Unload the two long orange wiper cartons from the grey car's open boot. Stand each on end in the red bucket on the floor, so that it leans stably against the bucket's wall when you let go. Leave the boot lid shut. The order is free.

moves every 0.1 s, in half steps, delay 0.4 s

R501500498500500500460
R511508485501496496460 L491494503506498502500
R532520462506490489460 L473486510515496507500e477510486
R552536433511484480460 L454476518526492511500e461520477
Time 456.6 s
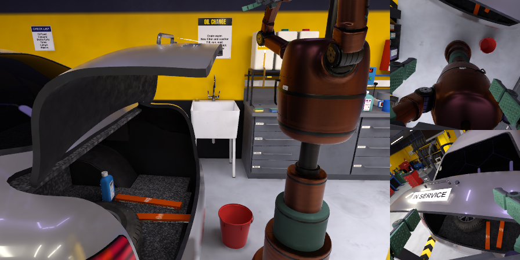C519 R576452631411529464467516593138e624491718 L577446536500600500503500600138e629423480

R569548407515478473461 L440468522535490516500e447528468
R575558390516474470500e460428461 L429460523541488516500e444532465
R573564381520472466500 L428452520543486516500e454530468
R564570376520472466500 L428444520546486515500e465524472
R554574375522476465500 L430438519546486515500e477520473
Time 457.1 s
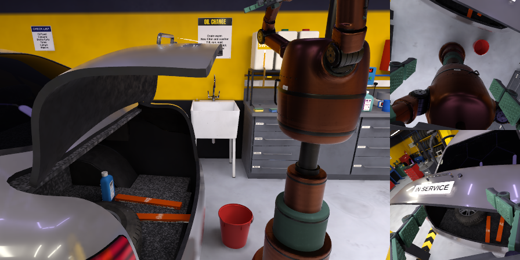C519 R582456623417537460462515591109e625485717 L572444539495599510500490599138e625426478

R542580373524480466500 L434434516547486516500e485518476
R530584371525484468500 L440430510547486516500e487518475
R516590370527488471500 L444424503548488514500e490518473
R502592374525492475500 L448418498548488514500
R490600383527494477500 L455414496548490514500
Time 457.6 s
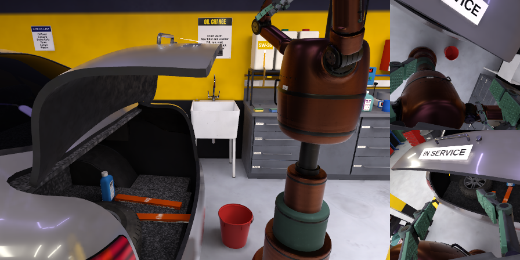C519 R593469600434560454451513586088e608469702 L558433543483591537494461592138e618430473

R480604390526498479500 L462408494548492514500
R471610398525500481500 L477402494548496514500
R463612403527500484500 L491398491548500514500
R454616411527502484500 L511398491544506513500e504514474
R446618417528502486500 L531402496540512513500
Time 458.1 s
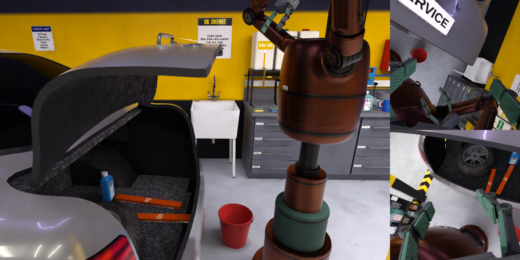C519 R594487576449578464449506586088e589457675 L548418543472574562492434575138e616433468

R439620423527502488500 L549416504529516514500
R435620430527502488500 L559432511521518513500
R432622437527504490500 L553454513513516511500
R429622441528504490500
R425624446528504492500
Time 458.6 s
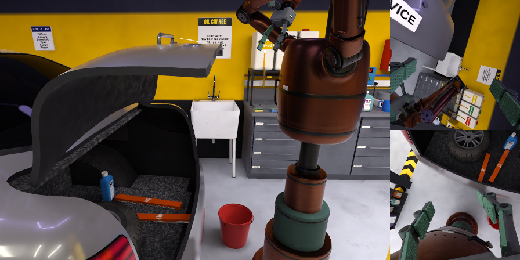C519 R585510558457588480450495586088e576458650 L550399541470551581501416554138e616436464

R425624448530504493500
R423626451529504495500
R425626454531504496500 L502500501
R427628455531502496500
R430630456532502498500
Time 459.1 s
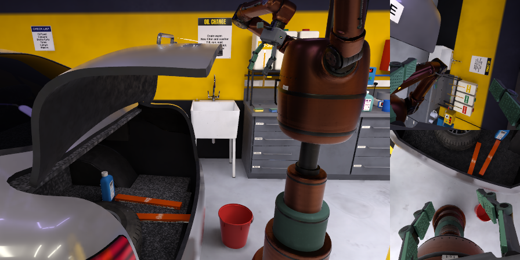C519 R572533547464593500452481585088e568468629 L557393543473545585509413549138e616437462

R437626456532502500500
R444620458532502500500
R452606461527502501500
R461592466525502502500
R472568476
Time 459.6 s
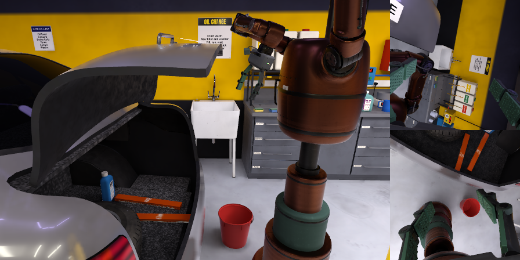C519 R558558538467592522453464580088e565481608 L557393543474545585509413549138e617437462

R483542488509500503500
hold
hold
hold
hold
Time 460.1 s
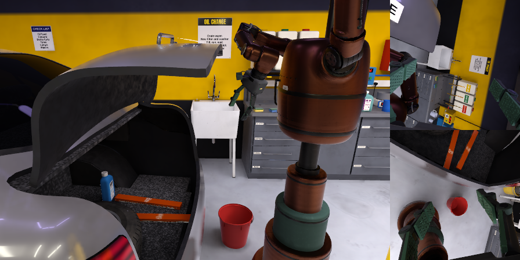C519 R551574532467587537454451574088e568492591 L557393542474545585509413549138e616437462

hold
R501502498 L500502500
R502510501e500510500 L501510503e483518501
R502522501e500520500 L501522503e470538501
R501536503e500534500 L501536503e461556504
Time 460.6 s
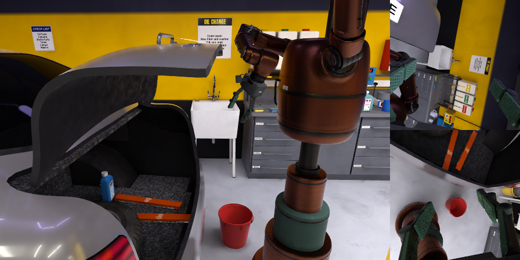C519 R551575531466587537454451574088e568493590 L557393543474545585509413549138e616437462

R500550500e501546498 L497550501e460570501
R500562500e501556498 L498564499e461578496
R500568500e499560497 L500568500e464582494
R500566500e499560497 L502566501e469578498
R500566500e498560499 L502564501e473574499
